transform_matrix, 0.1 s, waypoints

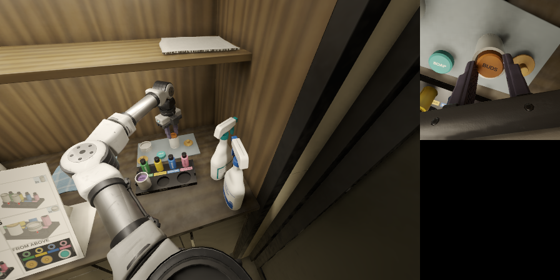R 856 76 166, 1 1 -100, 69 -72 0, 34. Base. Camera 253 -13 648, 74 -12 -67, -16 -99 0
matrix: 0.724 0.690 0.009 0.856 0.690 -0.724 0.005 0.076 0.010 0.002 -1.000 0.166; gripper: 0.034
base: 0.000 0.000 0.000

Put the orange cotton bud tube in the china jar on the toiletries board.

matrix: 0.724 0.690 0.004 0.856 0.690 -0.724 0.006 0.076 0.006 -0.001 -1.000 0.167; gripper: 0.042
